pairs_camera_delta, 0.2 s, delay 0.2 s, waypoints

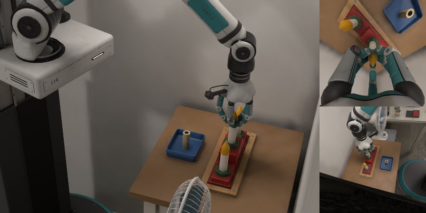R 225 40 1615, -2 82 58, 46 -50 73, 19, tips 0 -17 146, 16 -5 146, 11 14 146, -10 15 146, -17 -6 146. Camera 1125, 2 -82 -58

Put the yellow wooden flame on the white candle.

position x=+0 y=+1 z=+1 rotation rx=-1.1 ry=+39.1 rz=+27.4 grip=-15 thumb thumb_x=+0 thumb_y=+8 thumb_z=-4 index index_x=-11 index_y=+3 index_z=-5 middle middle_x=-8 middle_y=-9 middle_z=-7 ring ring_x=+7 ring_y=-10 ring_z=-6 little little_x=+11 little_y=+4 little_z=-5
